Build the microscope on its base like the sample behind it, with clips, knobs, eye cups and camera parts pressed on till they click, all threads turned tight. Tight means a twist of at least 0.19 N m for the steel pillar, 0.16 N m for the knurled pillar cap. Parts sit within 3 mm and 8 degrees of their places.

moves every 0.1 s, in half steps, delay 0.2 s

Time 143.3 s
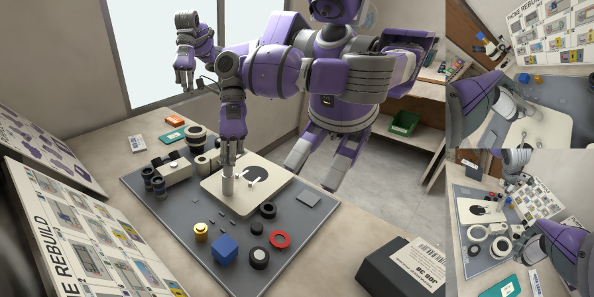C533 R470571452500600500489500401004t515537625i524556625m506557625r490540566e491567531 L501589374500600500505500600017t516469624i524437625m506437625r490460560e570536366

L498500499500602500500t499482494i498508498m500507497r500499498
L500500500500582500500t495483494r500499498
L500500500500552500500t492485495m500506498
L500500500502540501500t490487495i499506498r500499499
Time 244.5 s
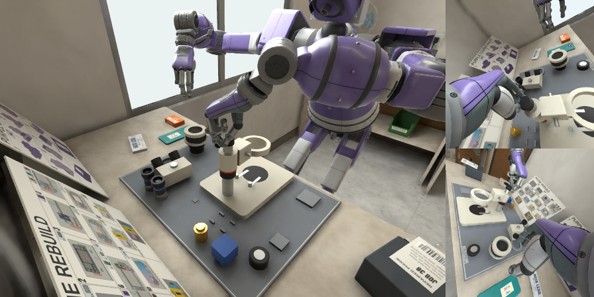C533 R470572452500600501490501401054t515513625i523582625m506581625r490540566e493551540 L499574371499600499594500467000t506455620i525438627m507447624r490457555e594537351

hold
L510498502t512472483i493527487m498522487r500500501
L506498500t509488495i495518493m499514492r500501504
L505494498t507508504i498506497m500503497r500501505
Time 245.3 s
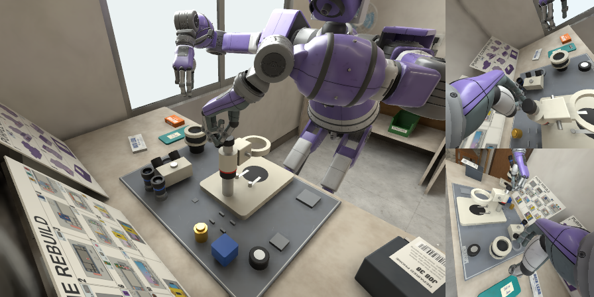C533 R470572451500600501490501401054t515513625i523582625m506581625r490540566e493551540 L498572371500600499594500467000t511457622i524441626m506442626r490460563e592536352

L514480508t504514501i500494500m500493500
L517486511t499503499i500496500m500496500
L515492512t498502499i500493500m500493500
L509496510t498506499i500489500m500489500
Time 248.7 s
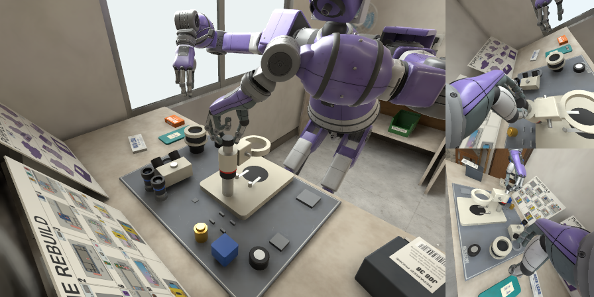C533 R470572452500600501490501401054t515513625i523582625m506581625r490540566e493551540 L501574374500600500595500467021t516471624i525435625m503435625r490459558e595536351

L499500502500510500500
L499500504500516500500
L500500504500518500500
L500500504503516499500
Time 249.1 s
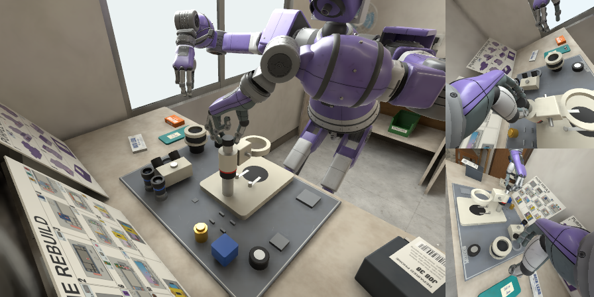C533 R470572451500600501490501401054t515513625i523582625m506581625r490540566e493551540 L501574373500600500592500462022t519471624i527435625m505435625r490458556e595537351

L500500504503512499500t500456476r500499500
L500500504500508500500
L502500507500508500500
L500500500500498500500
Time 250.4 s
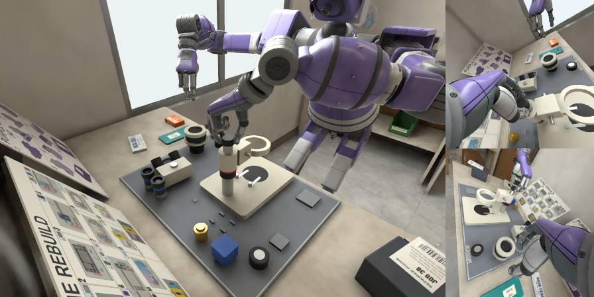C533 R474578450499600501498501400057t515511625i523582625m506583625r490540566e494551541 L501574373500600500590500456025t520474625i527433626m505434625r490457556e594538351

R559576480500468500500 Lt500502500i500498500m500498500
R557576480500468500500 Lt498508500i499493500m501492500r500501503
R555576481500468500500 Lt497509500i498493500m501490500r500502506
R545564485500474500500 Lt497506500i498495500m501494500r500503507
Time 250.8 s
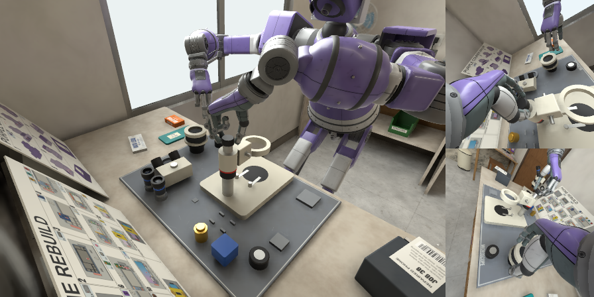C533 R487594446499600501521501402057t515511625i523582625m506583625r490540566e494557540 L501574373500600500590500456032t519477625i526429626m505430625r490457557e594538351

R537552489498480499500 Lt497502500m501499500r500502506
R524540492498488499500 Li499500500
R512530496 L500498500t499499500r500500502
R503518499 L498482499
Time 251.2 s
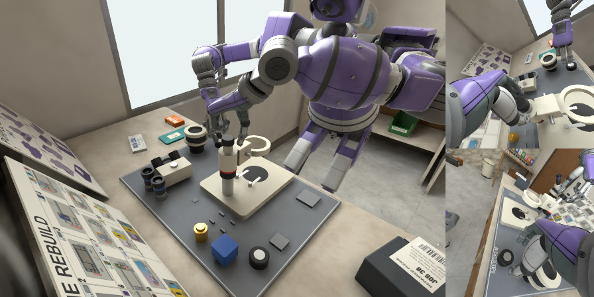C533 R495606443499600500536500407057t515511625i523582625m506583625r490540566e495565537 L501574373500600500590500456043t516483625i524424626m506424625r490460565e594538351

L496470494500498500500t500502500i500498500m500497500r500500501
L481488471500488500500t500507500i500493500m500492500
L463516447500474500500m500493500
L451536429500466500500
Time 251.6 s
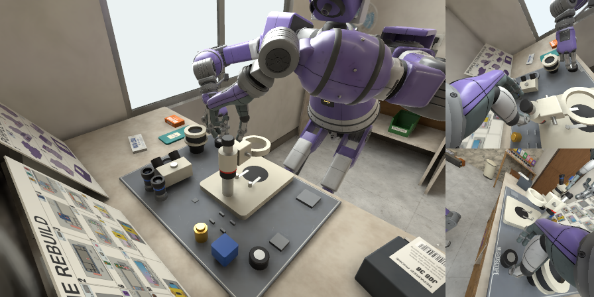C533 R495608443499600500536500407057t515511625i523582625m506583625r490540566e495566537 L499570371500600500591500459048t515484625i524422626m507421625r490460566e592536352

L445542420500464500500e467508517
L451546418500462500500
L462542423499462502500
L479546427499462502500
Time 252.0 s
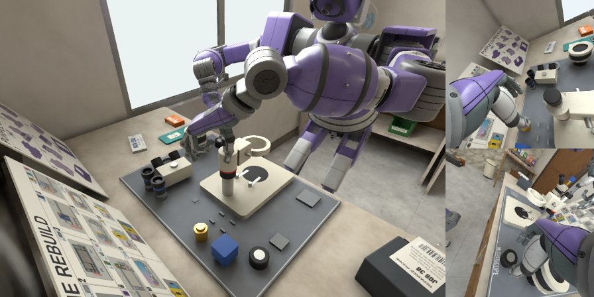C533 R495608443499600500536500407057t515511625i523582625m506583625r490540566e495565537 L489579354500600501599500485056t515489625i524418626m507417625r490460566e585539356

L496544434498462499500
L515544439498462499500
L534544447499462502500
L558546452499462502500e560506468
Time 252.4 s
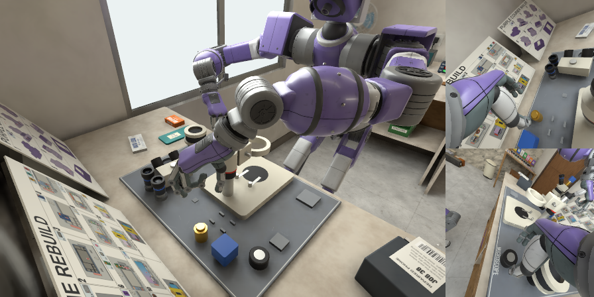C533 R495608443499600500536500407057t515511625i523582625m506583625r490540566e495565537 L487588340501600501599499513056t515489625i524418626m507417625r490460566e584542356

L574544460500462500500e575498467
L582542466500462500500
L586542467500464500500
L575540474500466500500
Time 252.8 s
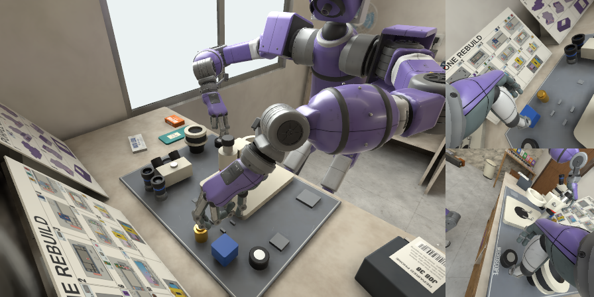C533 R495608443499600500536500407057t515511625i523582625m506583625r490540566e495566537 L502598331500600500591500541056t515489625i524418626m507417625r490460566e599543349

L562536479500470500500
L539530488501484498500
L523526492501494498500
L510518496
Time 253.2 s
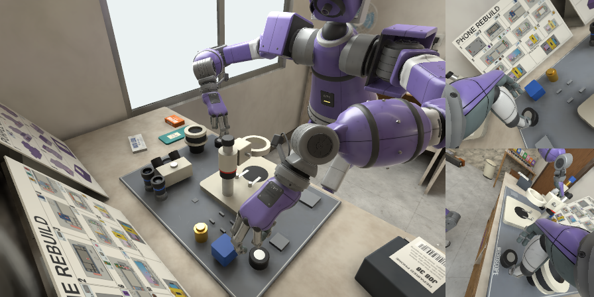C533 R495608443499600500536500407057t515511625i523582625m506583625r490540566e495566537 L516606326499600500581500558056t515489625i524418626m507417625r490460566e610546347

hold
hold
hold
hold
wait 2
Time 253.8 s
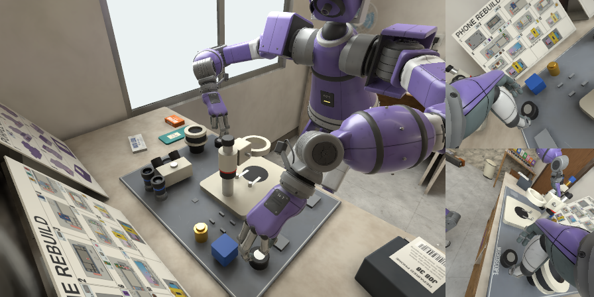C533 R495608443499600500536500407057t515511625i523582625m506583625r490540566e495566537 L517608325500600500581500559056t515489625i524418626m507417625r490460566e611547347

hold
R500512500 L500512500
R500526500 L500526500e497506501
R500536500 L500538500e493510502
R500538500 L500538500
R500534500 L500534500
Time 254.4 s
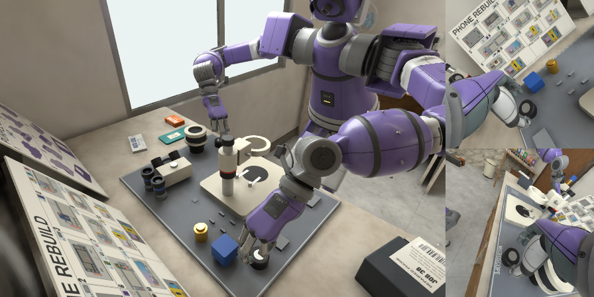C533 R495613443499600500536500407057t515511625i523582625m506583625r490540566e496567537 L517613325500600500581500559056t515489625i524418626m507417625r490460566e610548347

R502528501 L500528500
R500514500 L502516501
R500504500
hold
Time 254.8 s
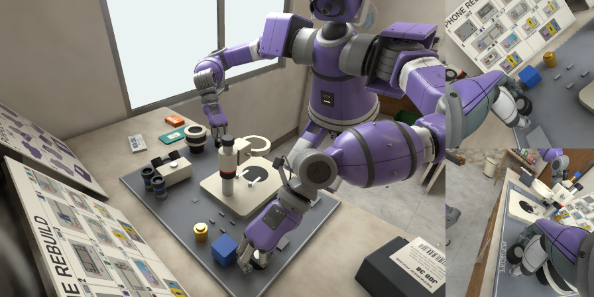C533 R495618443499600500536500407057t515511625i523582625m506583625r490540566e497569537 L517619325500600500581500559056t515489625i524418626m507417625r490460566e610551347

Rt500503500i500497500m500497500 Lt500496500i500503500m500503500
Rt500505500i500495500m500495500 Lt500494500i500505500m500505500
Ri500495500 Lt500494500i500505500m500505500
Rt500504500i500495500m500495500 Lt500495500i500505500m500505500
Rt500504500i500495500m500495500 Lt500496500i500505500m500505500
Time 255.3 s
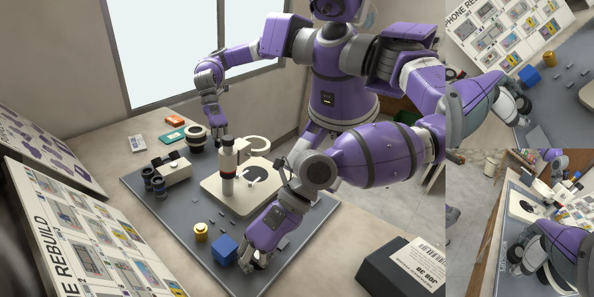C533 R495619443499600500536500407050t515514625i523579625m506580625r490540566e497569537 L517619325500600500581500559049t515485625i524421626m506421625r490460566e610551347

Rt500504500i500495500m500495500 Lt500496500i500505500m500505500
Rt500504500i500495500m500495500 Lt499496500i500506500m500505500
Rt500505500i500498500m500495500 Lt499500500i500506500m500501500
Rt500502500m501500500 Lt501482496i499508498m500508498r500500499
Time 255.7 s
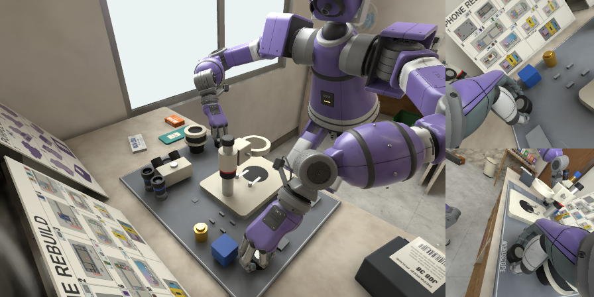C533 R495618443499600500536500407040t515518625i524573626m506574625r490540566e497569537 L517618325500600500581500559039t515481625i524427626m506426625r490460566e610551347

Rt501520495i499491498m500492497r500500499 Lt504464487i498515495m499516494r500500497
Rt503537488i498482495m500484494r500500497 Lt506451478i497522492m499522491
Rt506547479i497475492m499477490 Lt506454479r500500497
Rt506544480r500500497 Lt506455479i497525492m499524490r500500497
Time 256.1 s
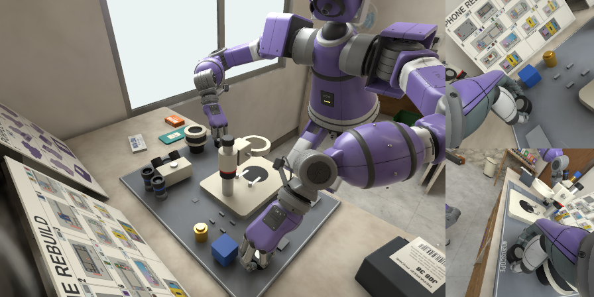C533 R495618443499600500536500407036t515521624i524572625m506572625r490540565e497569537 L517618325500600500581500559034t515477624i524429625m506428625r490460564e610551347

Rt505538485i498476493m499478492r500500497
Rt504531490i498479495m500482494 Li496525492r500500497
Rt504531489i498479494r500500497
Rt504532489i497480494 Lr500499497
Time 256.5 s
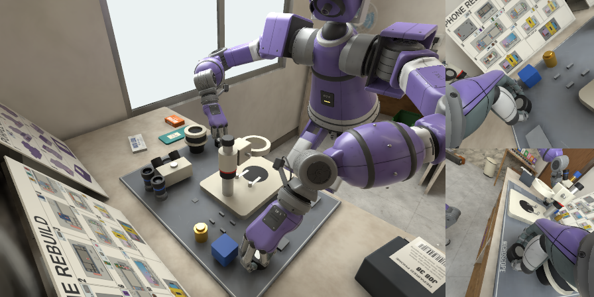C533 R495619443499600500536500407033t515523624i525572625m506572625r490540561e497569537 L517619325500600500581500559033t515476624i525429625m505428625r490460561e610551347

R500498500r500501497 L500498500
R501490496501502496500 L499490502504500501500
R503482493501504492500 L502480507507496503500r500499499
R506482485501510486500r500501499 L503478514514492508500
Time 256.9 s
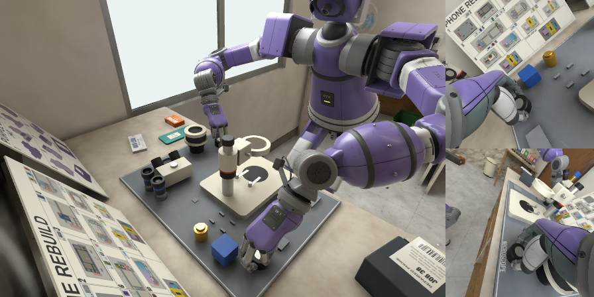C533 R495618443499600500536500407034t515523624i525572626m507571625r490541558e496570537 L517618326500600501581500559033t515476624i524429625m505428625r490459557e610551347

R508484480502516479500 L505480519523490511500
R510484474502520473500 L508482523530488512500r500499499
R511484472503520471500 L509480527532486513500
R511484472503520471500 L509480527531486514500
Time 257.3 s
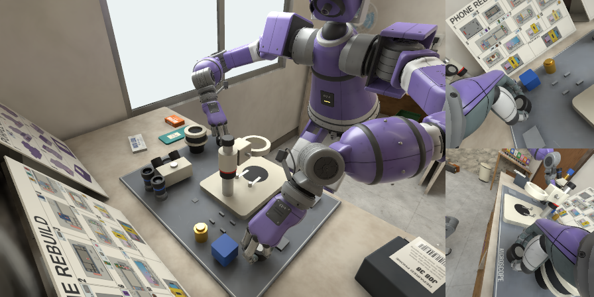C533 R497614440512599501527498404034t515522624i525571625m507571625r490542557e495573533 L518614329493599514577497563033t515476624i524429625m505428625r490458557e614550346

R511486472501522470500 L509482527531486514500e527500498
R511486472500522472500 L509482527531486514500e529498498
R513484473500522472500 L509480527531486514500
R511486472503522471500 L509482527532486513500
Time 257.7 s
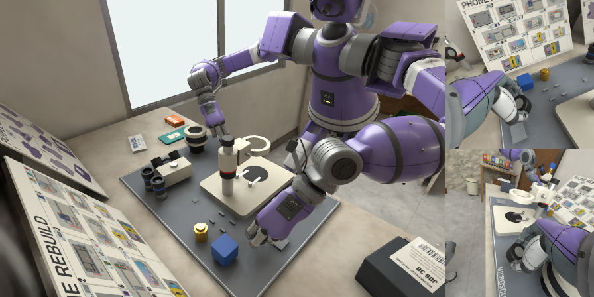C533 R500611433534594499511495401034t515522624i525571625m507571625r490542556e495577529 L519609336480592535571489570033t515476624i524429625m505428625r490457556e621551346

R508486473503520471500 L508482529532486513500
R506486474500520472500 L508482529531486514500
R506486474500522472500t505533489r500501499 L511484528531486514500
R503488475503522471500 L509484527532486513500
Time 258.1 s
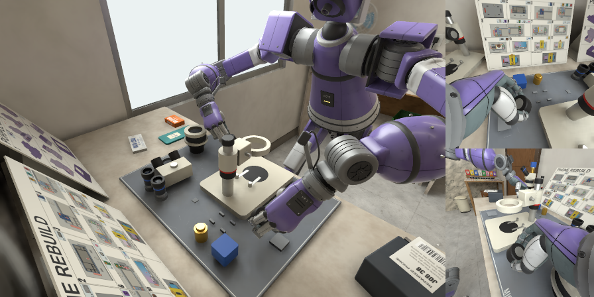C533 R503607427553584493494496400034t515522624i525571625m507571625r490542556e495581525 L520605343467579552565479573033t515476624i524429625m505428625r490457556e628552346

R501488475503520471500 L508482529532486513500
R500486474501520470500 L507482531531486514500
R497486475500522472500 L510484530529488514500
R494486476502522473500 L510484530529486514500
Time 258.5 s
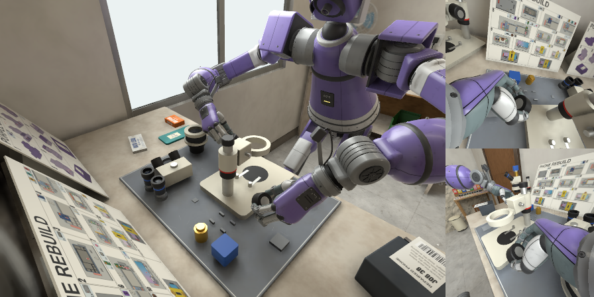C533 R505604421569571485478501403034t516522624i525571625m507571625r490543556e496584523 L522600350453561564559468574033t515476624i524429625m505428625r490457556e634554347

R494488476503520471500 L507484531531486514500
R491488475501522470500 L507486531533486515500e524502505
R488488476501522470500e500504494 L508484529531486514500
R488486476501522470500 L507484531532486513500
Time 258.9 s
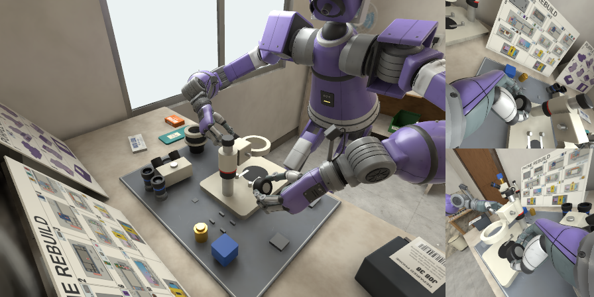C533 R504600415579555474463509407034t516522624i525571625m507571625r490543556e496586521 L523596357440539570556457571033t515476624i524429625m505428625r490457556e640556349

R485488477502520473500 L505488530532488513500
R484488476502520473500 L502492527529488514500
R482486476503522471500 L501492524527486513500
R483488478501522470500 L499490525520490508500
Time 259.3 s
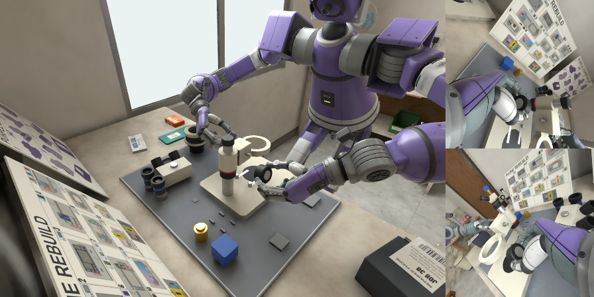C533 R501597410584537461452520415034t516522624i525571625m507571625r490543556e497587519 L524592363430516570553447566033t515476624i524429625m505428625r490457556e644557350

R483488478501522470500 L495488530515494506500
R485490479502522473500 L487490532
R487490480502520473500 L483494528
R490490481501520470500 L487498516t505456479i497526491
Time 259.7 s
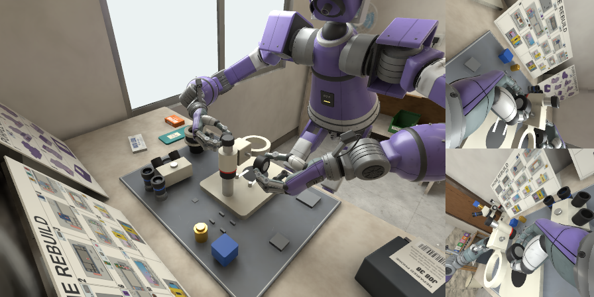C533 R497593404583519448444532423034t516522624i525571625m507571625r490543556e497589518 L523589369425502566553441561033t515476624i524429625m505428625r490457556e644558350

R492492482502520473500
R495492479502516479500
R497490475501510486500
R504492474500506494500
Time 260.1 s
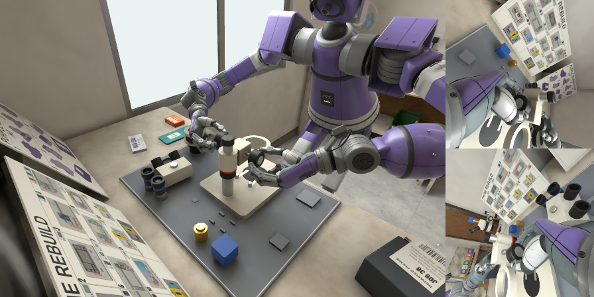C533 R495591399577504436442545433034t516522624i525571625m507571625r490543556e498590517 L521589372425502566553441561033t515476624i524429625m505428625r490457556e643561350

R512496475
R510498485
R504498495
hold
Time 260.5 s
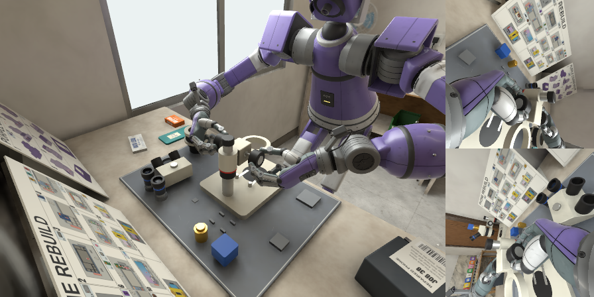C533 R496589394575500433442548435034t516522624i525571625m507571625r490543556e497591513 L521589372425502566553441561033t515476624i524429625m505428625r490457556e643561350

hold
hold
R503502499504504501500 L497498503
R507502498505506504500 L493498506
R510500497505506504500 L493498508
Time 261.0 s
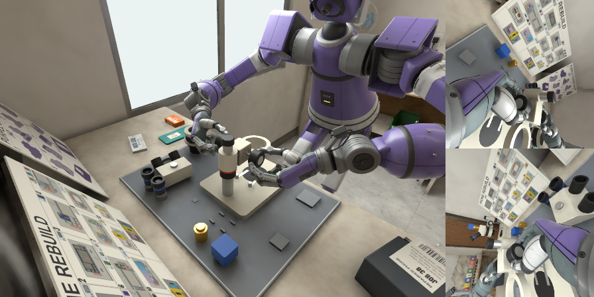C533 R496589394574501433441548435034t516522624i525571625m507571625r490543556e497590513 L521589372425502566552441561033t515476624i524429625m505428625r490457556e643561350

R510500497503506503500 L491498507
R510500496501504503500 L491500507
R509500495 L490500509
R507500492 L490500509
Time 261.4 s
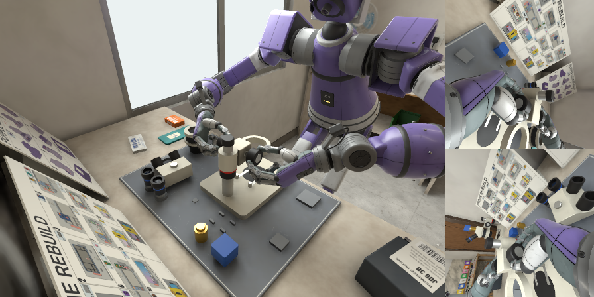C533 R498590393571505430437548439034t516522624i525571625m507571625r490543556e496589514 L519588373425502566552441561033t515476624i524429625m505428625r490457556e641563350

R508500490 L493500508
R509500493 L493500508
R509500493 L493498508
R509500493
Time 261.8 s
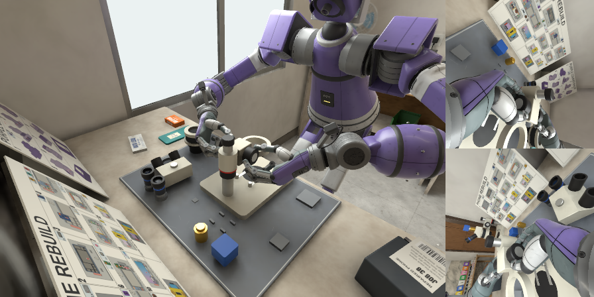C533 R500590391571505430436548440034t516522624i525571625m507571625r490543556e496590513 L517588375425502566552441561033t515476624i524429625m505428625r490457556e639565351

R499500504t506539484i496476492m499480492 L500500500
hold
hold
Rt504539485 L500500500
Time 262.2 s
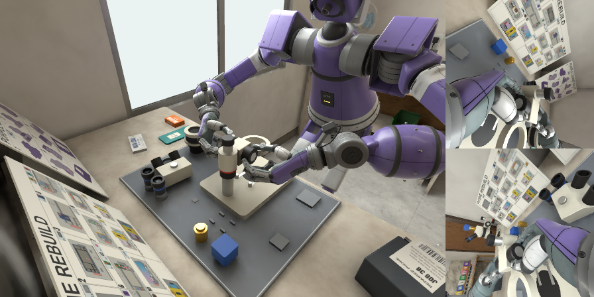C533 R500590391571505430436548440033t517522624i524572625m506571625r490543556e496590513 L517588375425502566553441561033t514476624i524429625m505428625r490457556e639565351

hold
hold
R500498500t502535487i497478493m500483493 L499500502
R503498497t502539484i497476492m499481492 L496500505
R507500494t501535487i497478493m500483493 L493500506
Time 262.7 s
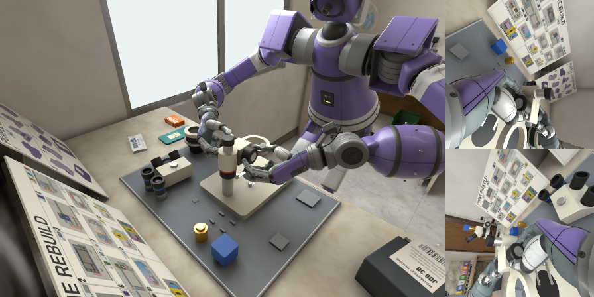C533 R500590391571505430436548440033t518522624i524572625m506570625r490543556e496590512 L517588375425502566553441561033t514476624i524429625m505428625r490457556e639565351

R509500495t502539485i497475492m500481492
R499500502t504543481i497473491m500479491 L500500500
Rt504544480i497472490m500478490
hold
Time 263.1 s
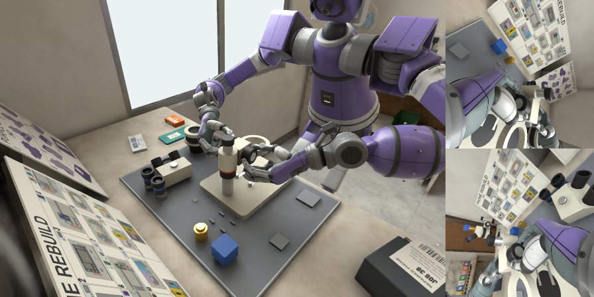C533 R501590390571505430436548440033t516523624i523572625m506570625r490543556e496591512 L516588375425502566552441561033t514476624i524429625m505428625r490457556e639565351

hold
hold
hold
Rt503543481i498473491m499478491
R504500500t502536487i498477493m499482493 L496500505
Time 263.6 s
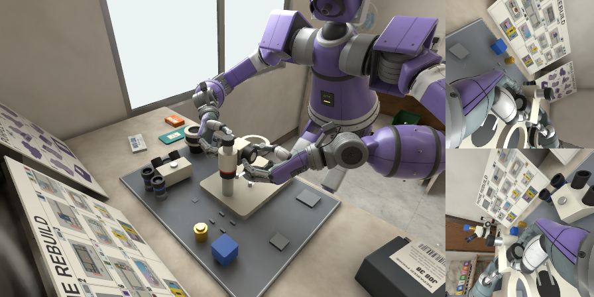C533 R501590390571505430436548440033t516523624i523572625m506570625r490543556e496591512 L516588375425502566553441561033t514476624i524429625m505428625r490457556e639565351

R508500497t501532489i498479494m500484494 L494498509
R511500494t502535487i497477493m500482493 L491498512
R516500493t503540484i497475492m500480492 L490496515
R519500490t504544481i497473491m499478491 L488496519
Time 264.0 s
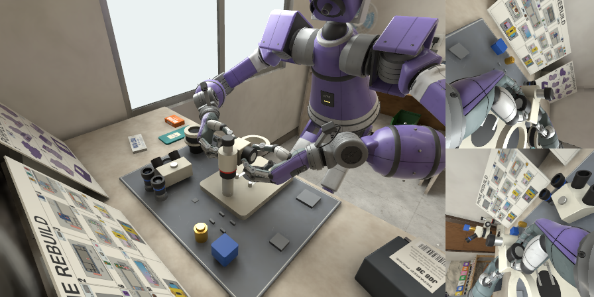C533 R501590390571505429436548440033t515523624i524572625m506571625r490543556e496591512 L516588375425502566552441562033t514476624i524430625m505428625r490457556e639566351

R522500489i497472490m499477490 L485496522t506455479i497524492
R525500486t506545479i497475491 L482496525
R530502484 L480494529
R533502483 L479494532
